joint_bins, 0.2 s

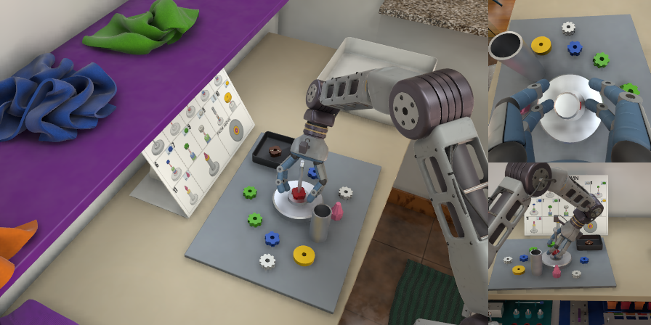R joints 56 46 83 27 80 -54, 693 -391 913, 15 59 -79, 97 -24 0, 59, tips 18 -38 147, 18 37 146, -18 33 145, -18 -34 145. Torso joints 369. Base. Camera 669 422 1821, 14 -69 -71, -98 -19 -1

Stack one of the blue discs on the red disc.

128 127 127 128 130 129 137 128 128 128 128 128 128 128 130 128 128 127 128 128 128 128 128
